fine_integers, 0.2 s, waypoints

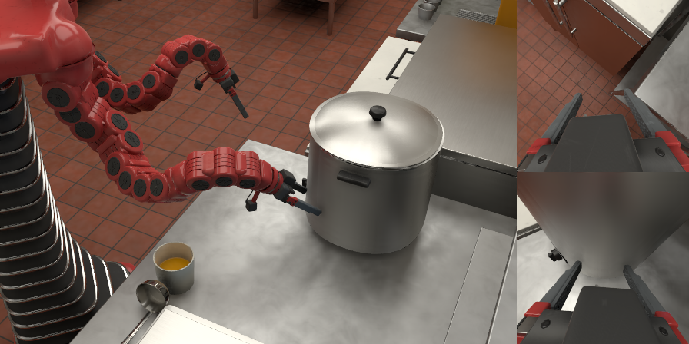R 658 -505 109, 76 3 -65, 3 -100 -2, 80. L 641 41 63, 42 -10 -90, -2 -99 10, 80. Camera 112 -1667 1227, 26 74 -63, 95 -32 1
65821,-50484,10892,-28329,-311,-12939,8000,64061,4144,6298,29682,15,6470,8000

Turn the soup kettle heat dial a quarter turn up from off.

66379,-50284,11088,-28344,-444,-13030,7976,64080,4219,6327,29650,-65,6482,8000
